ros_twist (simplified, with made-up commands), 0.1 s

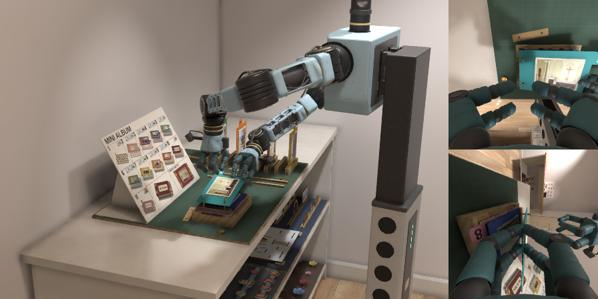R 371 183 930, -14 94 -30, -4 30 95, 0, tips 19 -6 130, 19 5 130, -19 5 130, -19 -6 130. L 379 331 990, 0 0 -100, 15 -99 0, 21, tips 19 19 109, 19 -18 108, -19 -18 109, -19 19 109. Base. Camera -546 1863 1669, 48 -82 -32, -87 -50 0

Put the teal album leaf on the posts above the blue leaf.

right_twist: {linear: {x: 0.000, y: -0.001, z: -0.060}, angular: {x: -0.05, y: 0.02, z: 0.00}}
right_gripper: {position: 0.000}
right_thumb: {thumb_x: 0.000, thumb_y: -0.025, thumb_z: 0.019}
right_index: {index_x: 0.000, index_y: 0.035, index_z: 0.040}
right_middle: {middle_x: 0.000, middle_y: 0.036, middle_z: 0.045}
right_ring: {ring_x: 0.000, ring_y: -0.034, ring_z: 0.055}
left_twist: {linear: {x: 0.000, y: 0.000, z: 0.000}, angular: {x: 0.00, y: 0.00, z: 0.00}}
left_gripper: {position: 0.021}
left_thumb: {thumb_x: 0.000, thumb_y: 0.000, thumb_z: 0.000}
left_index: {index_x: 0.000, index_y: 0.000, index_z: 0.000}
left_middle: {middle_x: 0.000, middle_y: 0.000, middle_z: 0.000}
left_ring: {ring_x: 0.000, ring_y: 0.000, ring_z: 0.000}
cmd_vel: {linear: {x: 0.000, y: 0.000}, angular: {z: 0.00}}
